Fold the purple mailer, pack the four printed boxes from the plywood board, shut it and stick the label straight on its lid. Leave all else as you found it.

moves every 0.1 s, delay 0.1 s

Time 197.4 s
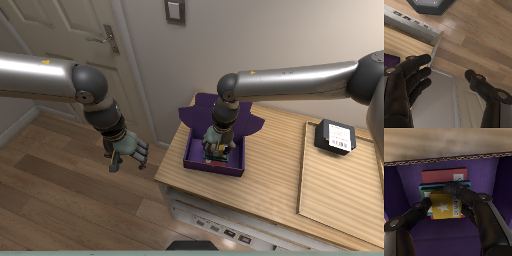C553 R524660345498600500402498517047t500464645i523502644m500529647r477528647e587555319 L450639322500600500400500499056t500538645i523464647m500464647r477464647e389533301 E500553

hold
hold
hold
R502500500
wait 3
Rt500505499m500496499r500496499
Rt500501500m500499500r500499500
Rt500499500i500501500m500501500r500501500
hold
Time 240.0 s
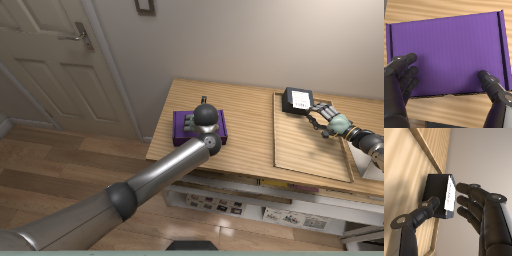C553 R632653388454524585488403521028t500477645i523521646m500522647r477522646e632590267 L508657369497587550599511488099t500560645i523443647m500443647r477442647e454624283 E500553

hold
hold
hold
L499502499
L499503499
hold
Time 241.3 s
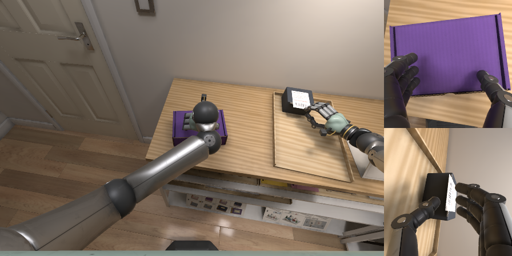C553 R630655391454524586489403521024t500478645i523520646m500519647r477520646e630591269 L508653369496587550599511488095t500557645i523444647m500444647r477445647e452622286 E500553

R492499511t500504500i500496500m500495500r500496500 L496476515496508504500t500492500i500511500m500511500r500511500
R493499510t500504500i500496500m500495500r500496500 L494478521494510505500t500494500i500511500m500511500r500512500
R496499505t500504500i500496500m500495500r500496500 L493480526493511506500t500495500i500511500m500511500r500512500
Rt500504500i500496500m500495500r500496500 L493481527493512506500t500494500i500512500m500511500r500512500
R499498499t500504500i500496500m500495500r500496500 L493480526493513506500t500492500i500512500m500512500r500512500
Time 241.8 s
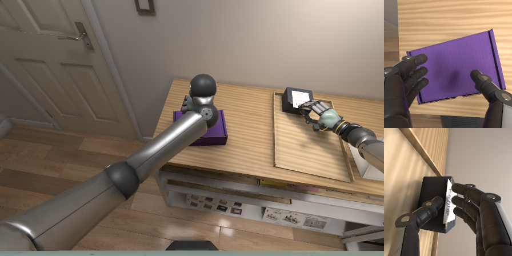C553 R627656397454524586489403521011t500484645i523514646m500513647r477515646e627593274 L506641379496591542594517472069t500547645i523460647m500460647r477461647e456615294 E500553

Rt500504500i500496500m500495500r500496500 L492480526493513506500t500491500i500512500m500512500r500512500
Rt500504500i500496500m500495500r500496500 L492480527493512507500t500490500i500512500m500512500r500512500
Rt500504500i500496500r500495500 L493482525494511506500t500489500i500512500m500512500r500512500
Rt500504500i500495500r500495500 L496489514497507503500t500488500i500508500m500512500r500507500
Rt500504500r500495500 Lt500488500i500506500m500506500r500506500
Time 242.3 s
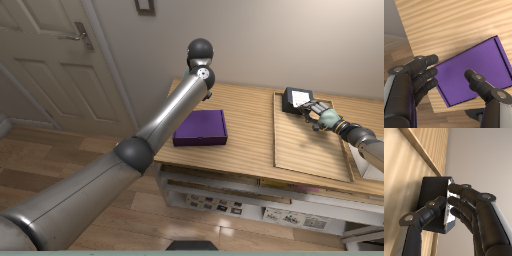C553 R627655397454524586489403521001t500488645i523509646m500506647r477510646e627593274 L503632393494595530584521450044t500537645i523476647m500475647r477476647e465601304 E500553

Rt500505500i500497500 Lt500488500i500505500m500505500r500504500
R499497498t500502499i500499500m500497499r500499500 Lt500488500
R498493497t500506497i500498499m500494497r500497498 L499499499500500500500t500495498i500505499m500504499r500504499
R498488496t500510495i500496498m500491496r500495497 Lt500498499i500501499m500501499r500501499
R497483494t500512494i500495497m500491496r500495497 Lt500497500r500501500
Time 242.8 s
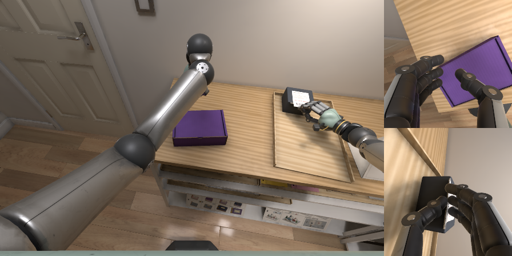C553 R627654396455524586489403521000t500490645i523505646m500507647r477505647e628592273 L502631395494596529581522446018t500520645i523485647m500485647r477485647e466600304 E500553

R498480494m500490496r500495498e510485494 Lt500497500i500501500m500501500r500501500
R498477494m500489496r500497499 Lt500492498i500503499m500504499r500503499
R498474495r500499500 Lt500499500i500499500m500499500r500499500
R498472496i500499500m500488495 Lt500499500
R498472496 Lt500501501r500498501
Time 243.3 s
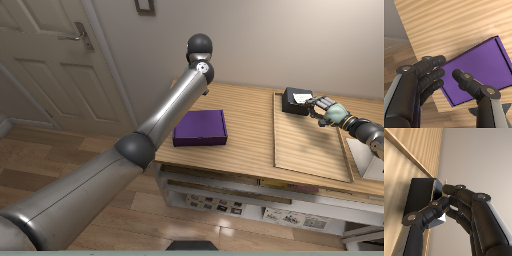C553 R626644394455524586489403521000t500493644i523500644m500506647r477501644e635584267 L502631395494596529581522446010t500515644i523487646m500488646r477487646e466600304 E500553

R498482496
hold
hold
hold
hold
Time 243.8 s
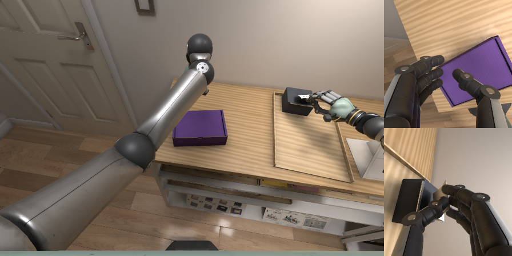C553 R626637393455524586489403521000t500493644i523499644m500506647r477502645e638579264 L502631395494596529581522446014t500517645i523485646m500485646r477485647e466600304 E500553

hold
R499497498 L498498498
hold
L499498499
hold
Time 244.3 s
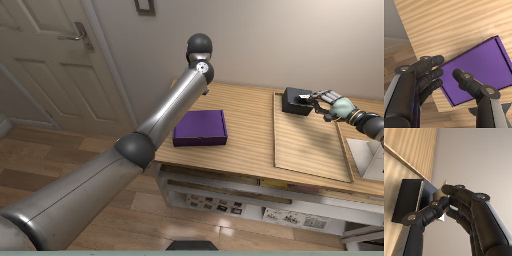C553 R626636393454524586489403521000t500493644i523499644m500506647r477502645e638579264 L502630395494596529581522446014t500517645i523485646m500485646r477485647e466600304 E500553

hold
R478496492500498500500
R456494485500496500500
R449494482500495500500m500487494r500500501
R450495482500495500500
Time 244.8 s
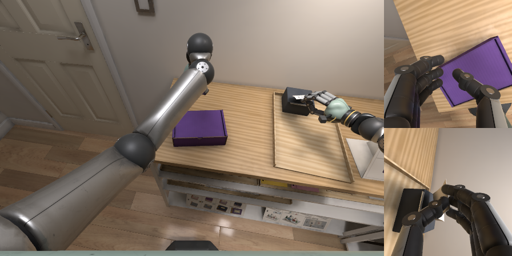C553 R617636390452524584488403521000t500493644i523499644m500506647r477502645e639577261 L502630395494596529581522446014t500517645i523485646m500485646r477485647e466599304 E500553

R450497483500495500500
R450498483500495500500e501497500
R449499484501494500500
R449499484501495500500
R449501484500495500500
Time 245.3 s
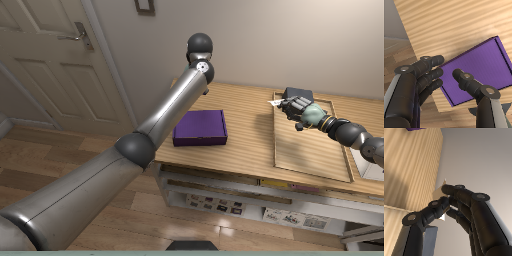C553 R589634381444524580486403519000t500493644i523499644m500506647r477502646e641574259 L502630395494596529581522446014t500517645i523485646m500485646r477485647e466599305 E500553

R449502485500494500500
R449503486500494500500
R450503488500495500500
R449502489500496500500
R449502491500495500500e490513516
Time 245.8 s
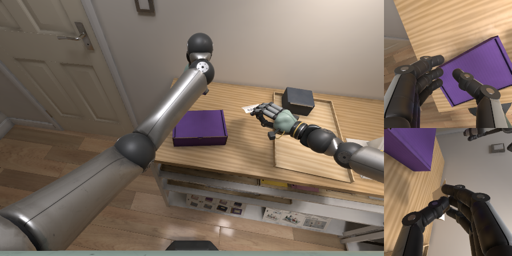C553 R561636373437524574484403518000t500493644i523499644m500506647r477502646e639579261 L502630395494596529581522446014t500517645i523485646m500485646r477485647e466599305 E500553

R448502493500495500500e487515519
R448501496500495500500e485516520
R448500498500495500500
R447497501500495499500
R449496504500495499500
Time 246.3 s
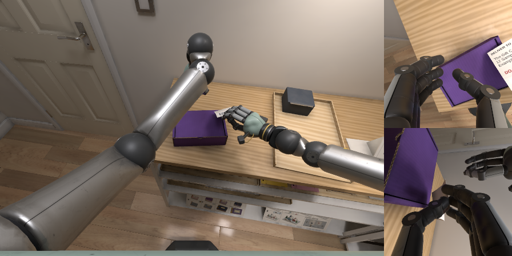C553 R533637370430524568483403517000t500493644i523499644m500506647r477502646e631588271 L502630395494596529581522446014t500517645i523485646m500485646r477485647e466599305 E500553

R452494507500495500500
R470495505
hold
R500499498
hold
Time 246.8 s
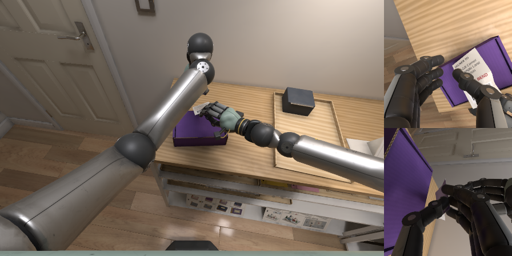C553 R514636372426524563482403516000t500493644i523499644m500506647r477502646e623594279 L503630395494596529581522446014t500517645i523485646m500485646r477485647e467599304 E500553

Rt500509496m500486493r500499499
hold
hold
R499500500
hold
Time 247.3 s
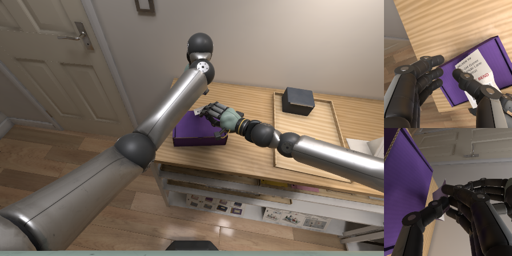C553 R514636372426524563482403516000t500493644i523499644m500506647r477501645e623594280 L503630395494596529581522446014t500517645i523485646m500485646r477485647e466599304 E500553

hold
hold
hold
Le498503498
Rr500501500
Le498504498
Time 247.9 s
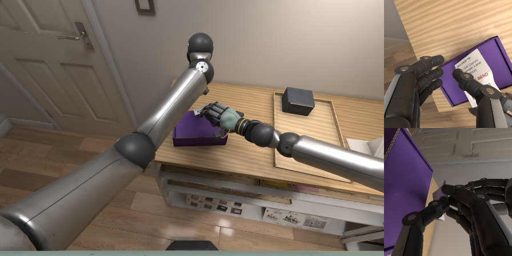C553 R514636373426524563482403516000t500493644i523499644m500506647r477501645e623594280 L503630395493596529581522446014t500517645i523485646m500485646r477485647e466600304 E500553

hold
hold
Le499502499
hold
hold
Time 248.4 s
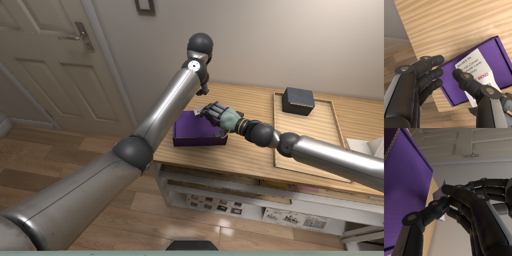C553 R514636373426524563482403516000t500493644i523499644m500506647r477502645e623594280 L503630395493596529581522446014t500517645i523485646m500485646r477485647e465602303 E500553

R497510494500507500500 L505509496
R497521489500514500500e491518494 L512520494
R497523488496513499500e491517495 L514523493499500500500
R497519490492510499500e493511498 L514523493e505501498
R498515493488506499500 L513523493e503501498
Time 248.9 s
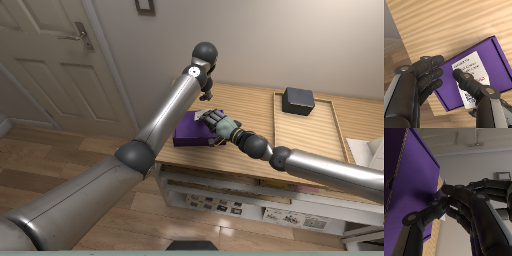C553 R514643370436527572484404521000t500493644i523499644m500506647r477502645e621599278 L507637393493596528581521446014t500517645i523485646m500485646r477485647e466604301 E500553

R498512495484502499500 L511524493
R499509496482500499500 L507523493
R500509496483500499500 L503522493
R500505497489500499500 L500520494
Rt500508496m500485492 L499516496
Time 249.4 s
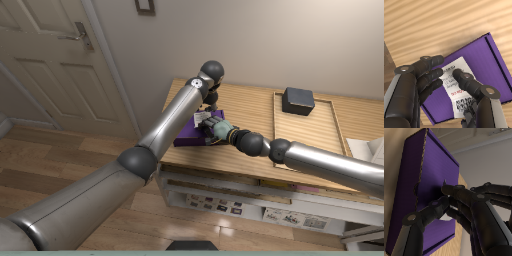C553 R514651367441547565484414548000t500493644i523499644m500506647r477502645e620597281 L512651390493596528581521446014t500517645i523485646m500485646r477485647e467607299 E500553

L499512497
Rt500508497m500485493r500496499 L499508498
L498505499499500500500
Lt500502501
L498503500
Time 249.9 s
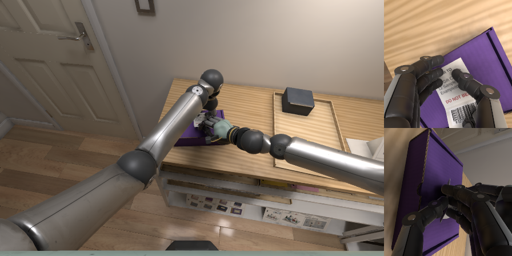C553 R514651367441550563484415551000t500493644i523499644m500506647r477500645e620596282 L513656389494596527581521446013t500515644i523485646m500485646r477485647e467608298 E500553

hold
hold
L498505500t500503502
L498506500t500504502
hold
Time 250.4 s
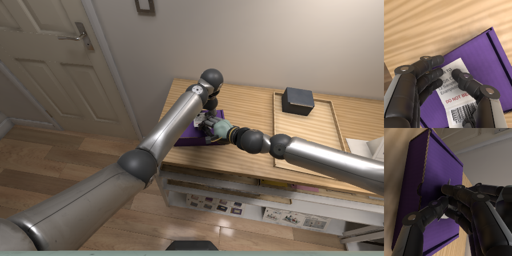C553 R514651367441550563484415551000t500493644i523499644m500506647r477499644e620596282 L513657390494596527581520445012t500515644i523485646m500485646r477485647e467608298 E500553

L497506500
Lt500506503
hold
Rt500507497m500489495 Lt500507503
Rt500502499m500496499 L497507500500499499500
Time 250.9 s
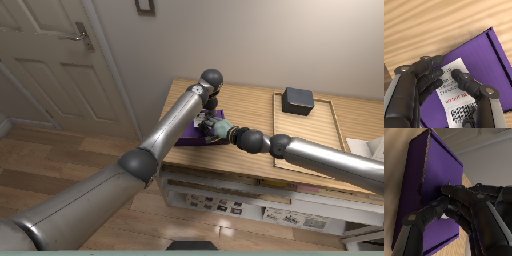C553 R514651368441550563484415551000t500493644i523499644m500506647r477499644e620597282 L513657390494596527581520445012t500514644i523485646m500485646r477485647e467608299 E500553

Rt500499500m500501500r500501500 L497507500501499498500t500507503
R499499499i500501500 L497507500501500498500t500508503
Rt500499500i500502500m500501500r500502500 L497508500500500498500
Rt500499500m500501500r500502500 Lt500508503
R499499500t500496500i500504500m500503500r500504500 Lt500508503
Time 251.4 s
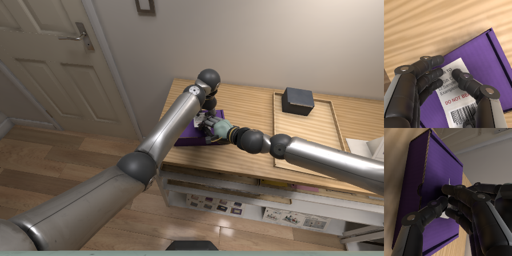C553 R514651367441550563483415551000t500491645i523500644m500508647r477501644e620596282 L513657390498596527582517446013t500515644i523485646m500485646r477485646e467609298 E500553

R499499499t500492500i500509501m500507499r500510501 Lt500509503
Rt500488500i500512502m500508499r500513502
Rt500489500i500511503r500511502
Rt500491499i500508502r500507501 Lt500509504
Lr500499501
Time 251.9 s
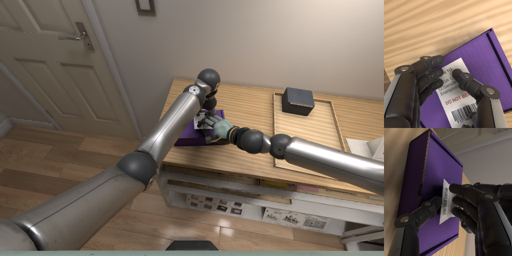C553 R514651367441550563483415551018t500480645i523512646m500515646r477513646e620596282 L513657390498596527582517446013t500516644i523485646m500485646r477486646e467609298 E500553

Lt500509504
Rt500500499 Lt500510504
Rt500501500i500501500r500501500
Rt500503500 Lr500498500
Rt500503500
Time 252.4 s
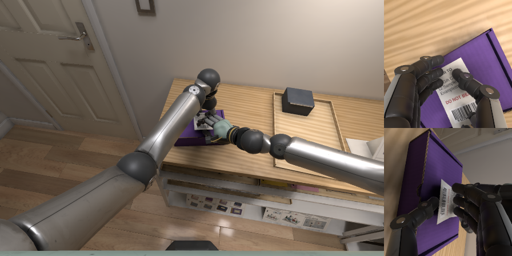C553 R514651367441549564484415551022t500476645i523515646m500516646r477515646e620596282 L513656390498596527582517446013t500516645i523485646m500485646r477486647e467609298 E500553

Rt500504500 Lt500511503r500498501
Rt500504500
Lr500501500
R502497497
R506493493
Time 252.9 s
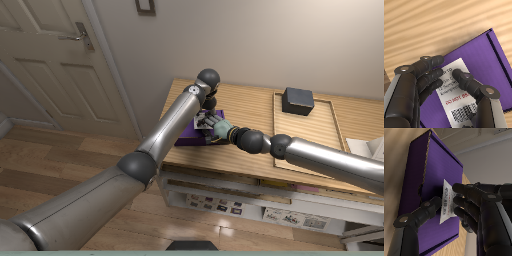C553 R514651367441550563483415551018t500481645i523516646m500516646r477516646e620596282 L513657390498596527582517446013t500516645i523485646m500485646r477485647e467609298 E500553

R509492490 Lt500511503
R510492489t500501500
R509491490
R508491490
R509492490 Lt500511504
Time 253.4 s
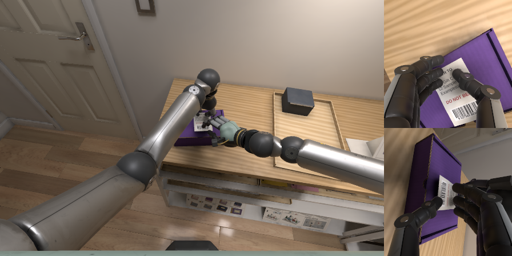C553 R519647362441550563483415551016t500482645i523516646m500516646r477516646e626593278 L513657390498596527582517446014t500516644i523485646m500485646r477485646e467609298 E500553

R509492490 Lr500500501
R506494493
hold
R499499500
Lr500499500
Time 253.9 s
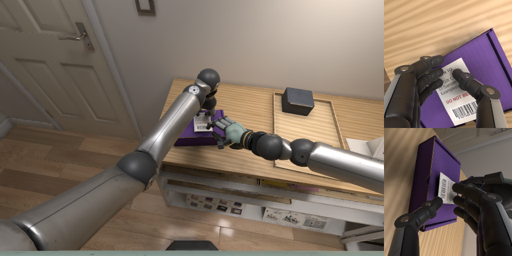C553 R522644358441550563483415551016t500482645i523516646m500516646r477516646e630590274 L513656390498596527582517446014t500516645i523485646m500485646r477485647e467609298 E500553

Lt500510503
hold
hold
R500500501
Lt500510504
R500500500
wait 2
R492511491500498495500
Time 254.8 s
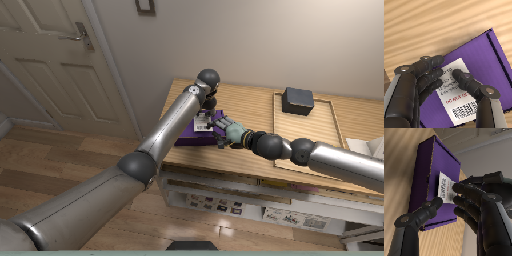C553 R523644358441550563483415551016t500482645i523516646m500516646r477516646e630590274 L513657390498596527582517446013t500516645i523485646m500485646r477485646e467609298 E500553

R484522482500495490500
R481526479500494488500
R483526480500495487500e487510511 Lr500500501
R484525483500495489500
R487522490500496492500
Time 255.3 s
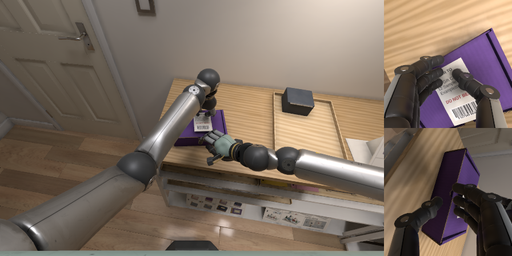C553 R515656349446560559464420548016t500482645i523516646m500516646r477516646e625594277 L513657390498596527582517446013t500516645i523485646m500485646r477485647e467609298 E500553

R492520498499498495500 Lt500510503
R497517505499499497500
R498516509
R499514510
R499508506
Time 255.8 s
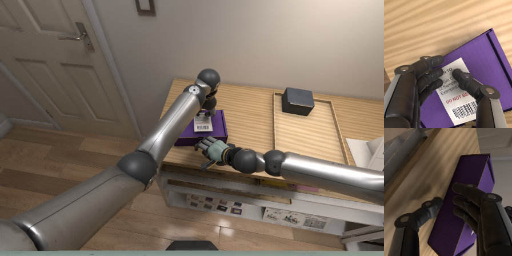C553 R512666350449564557457424548016t500482645i523516646m500516647r477516646e620599280 L513657390498596527582517446014t500516645i523485646m500485646r477485647e467609298 E500553

R500503502
hold
hold
L498508494499500498500
L498507489497500497500t500509503
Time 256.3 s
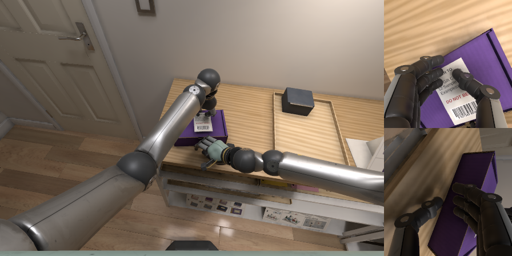C553 R512668351449564557457424548016t500482645i523516646m500516646r477516646e619600281 L513657390498596527582517446014t500516645i523485646m500485646r477485647e467609298 E500553

L498507484496500499500
L498507481497500499500t500507502r500501500
L498507479
L498507478498500500500t500506501
L498508478t500505501r500502499
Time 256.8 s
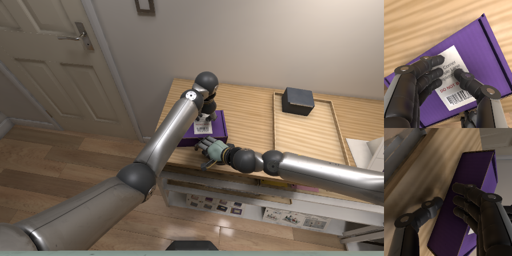C553 R512668351449564557457424548016t500482645i523516646m500516646r477516646e619600280 L513656382501597524583513445016t500519646i523485646m500485646r477484647e466614292 E500553

L498507479
L499506480t500503501
L499505480t500501500
L498505480t500496499i500501500m500502500r500501500
Rr500501501 L498503481t500492497i500503499m500504499r500503499
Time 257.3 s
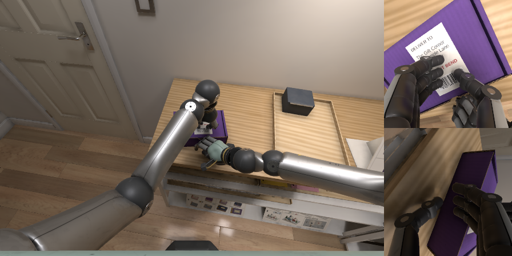C553 R512668351449564557457424548016t500482645i523516646m500516646r477516646e619600280 L513657372501597523583512445016t500518645i523485646m500485646r477485646e465620286 E500553

L498493488t500490496i500505498m500505498r500504499
L498483498t500501501i500499500m500499500r500499501
L499484518501500500500i500498501
L498494534502500500500
L498499541503500500500
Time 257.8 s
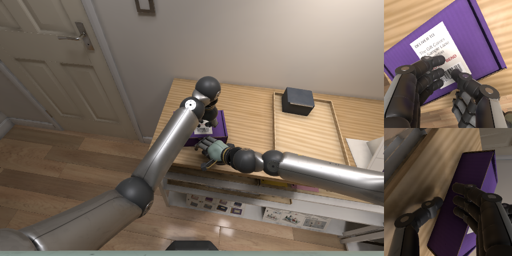C553 R512668351449564557457424548016t500482645i523516646m500516646r477516647e619600280 L513653374500597524583513445011t500515644i523486646m500486646r477486646e465620286 E500553

L498500539503500500500
L498503528
R499499499 L498507516502500500500
L499511507
L499511503
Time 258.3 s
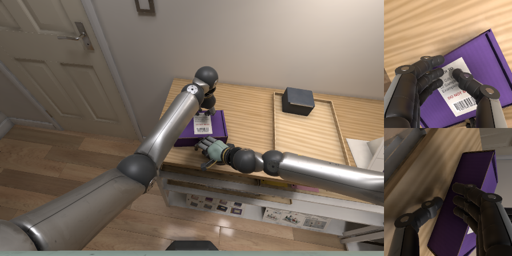C553 R512668350449564557457424548016t500482645i523516646m500516647r477516647e619600280 L512655389500596527583515446013t500516645i523485646m500485646r477485646e467610296 E500553

L499507500
hold
hold
R505497491t500498500i500502500m500502500r500502500 L498496499t500504500i500498500m500498500r500497501
R511493482t500494500i500506500m500506500r500506500 L497485498t500508500i500494500m500494500r500493501
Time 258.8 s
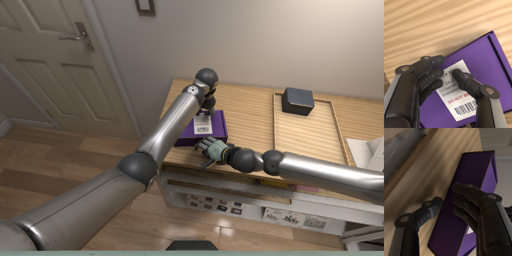C553 R512667351448564557457423548016t500482645i523516646m500516647r477516647e619600280 L512657390500596527583515446013t500516645i523485646m500485646r477485646e467609297 E500553

R518488481t500491500i500509500m500509500r500509499 L492476495t500510500i500491500m500491500r500490500
R524482484t500489500i500511500m500511500r500511500 L485475491t500511500i500489500m500489500r500489500
R529478488t500488500i500512500m500512500r500512500e525473485 L475478488t500511500i500488500m500488500r500489500
R532476492t500488500i500512500m500512500r500512500 L467480485t500512500i500488500m500488500r500489500
R535474495t500491500i500509500 L461481483t500510500i500490500m500490500r500491500
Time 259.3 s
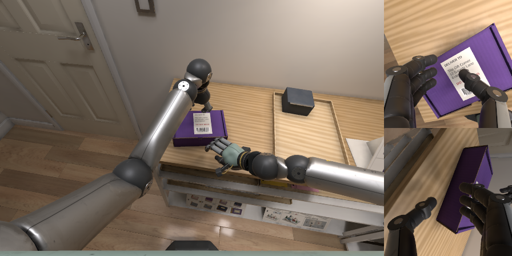C553 R523660343448564557457423548038t500472645i523527646m500527647r477527647e629591272 L506646387500596527583515446035t500527645i523474647m500474646r477473647e464613294 E500553

R535474494t500494500 L460482483
R535474494 L461482482t500504500
R533475494 L460481482r500498500
R519485496 L461481482
R506495498 L462483483
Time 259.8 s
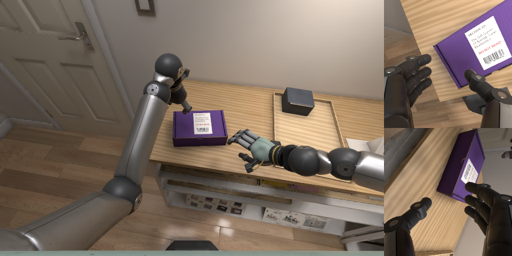C553 R543646340449564557457423548055t500463645i523536646m500535647r477536647e641574259 L485636378501596528583515446054t500537645i523465646m500465646r477465647e457621287 E500553

L477491490
L492497497
hold
hold
hold
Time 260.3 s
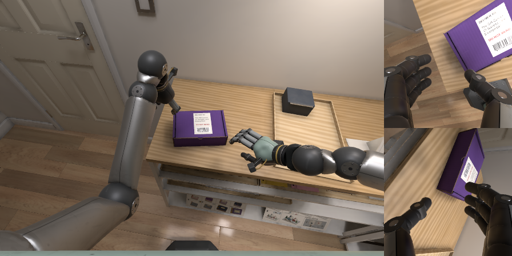C553 R545645340448564557457423548055t500463645i523536646m500535647r477536646e642572258 L475632374500596527583515446055t500537645i523465646m500465646r477464647e455623284 E500553

hold
R498499498
R498499498
hold
hold
hold
